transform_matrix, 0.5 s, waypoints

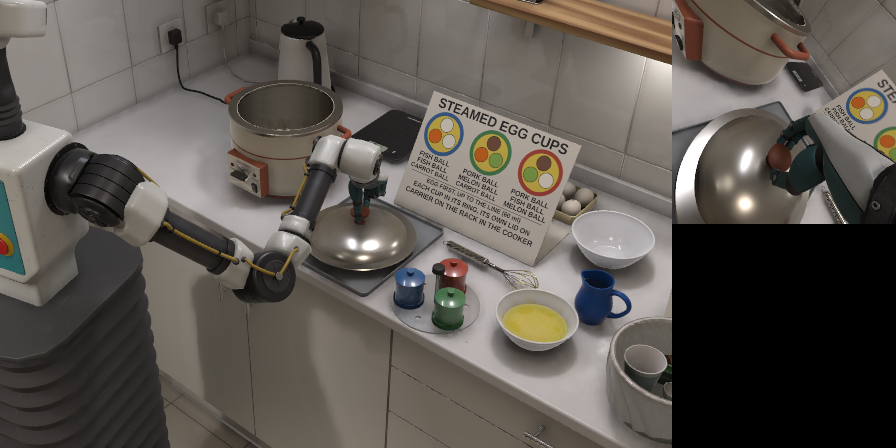R 538 -421 94, 0 -1 -100, 97 26 0, 36, tips 15 21 124, 24 72 126, 6 72 125, -10 43 56, -22 42 51. Base. Camera -952 -1046 1236, 73 34 -59, 42 -91 0
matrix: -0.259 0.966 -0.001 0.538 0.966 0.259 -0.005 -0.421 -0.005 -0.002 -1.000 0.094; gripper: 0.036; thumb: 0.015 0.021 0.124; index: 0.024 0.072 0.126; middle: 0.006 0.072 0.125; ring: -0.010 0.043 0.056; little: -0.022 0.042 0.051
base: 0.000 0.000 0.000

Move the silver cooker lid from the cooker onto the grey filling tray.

matrix: -0.260 0.966 0.000 0.538 0.966 0.260 -0.006 -0.420 -0.006 -0.002 -1.000 0.084; gripper: 0.021; thumb: 0.017 0.040 0.120; index: 0.023 0.062 0.124; middle: 0.006 0.062 0.123; ring: -0.011 0.043 0.056
